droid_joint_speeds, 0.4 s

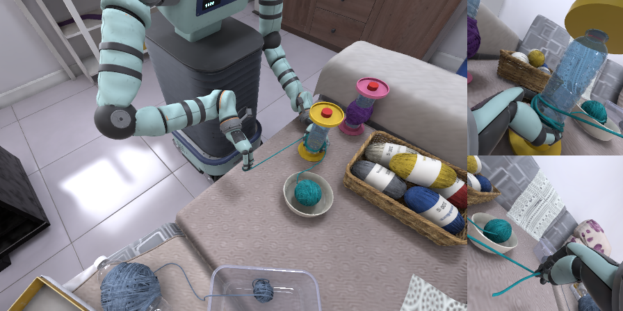R joints 48 53 -78 121 17 -119 150, 475 -210 114, 39 -14 -91, 85 -32 42, 0, tips 12 44 102, 19 37 104, 3 36 105. L joints 19 2 -9 71 -62 22 128, 535 55 35, 36 -90 -26, -93 -37 0, 45, tips 14 -14 104, 18 -73 107, 4 -72 105. Torso joints 83. Camera 734 -471 677, -46 37 -81, 67 74 -4

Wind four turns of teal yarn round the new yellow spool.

[-0.04, 0.03, 0.04, -0.03, -0.03, 0.03, 0.01, 1.00, 0.000, 0.000, 0.000, 0.000, 0.000, 0.000, 0.000, 0.000, 0.000, 0.00, 0.00, 0.00, 0.00, 0.00, 0.00, 0.01, 0.62, 0.000, 0.000, 0.000, 0.000, 0.000, 0.000, 0.000, 0.000, 0.000, 0.000]
